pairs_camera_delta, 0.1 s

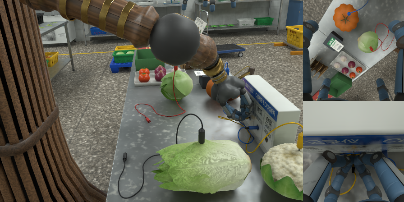R 359 53 1054, 57 75 33, -58 66 -48, 2, tips 0 -8 173, 8 2 173, 3 14 175, -14 -4 175. L 258 -432 1216, 5 91 41, -5 41 -91, 195, tips 0 110 179, 110 0 179, 0 -110 179, -110 0 179. Camera 571, -5 -91 -41

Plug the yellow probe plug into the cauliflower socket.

R: position x=+2 y=+1 z=+0 rotation rx=+0.0 ry=+0.0 rz=-0.1 grip=-2 thumb thumb_x=+0 thumb_y=+20 thumb_z=-16 index index_x=-32 index_y=-2 index_z=-27 middle middle_x=-3 middle_y=-37 middle_z=-31 ring ring_x=+37 ring_y=+4 ring_z=-31 | L: position x=+0 y=+0 z=+0 rotation rx=+0.0 ry=+0.0 rz=+0.1
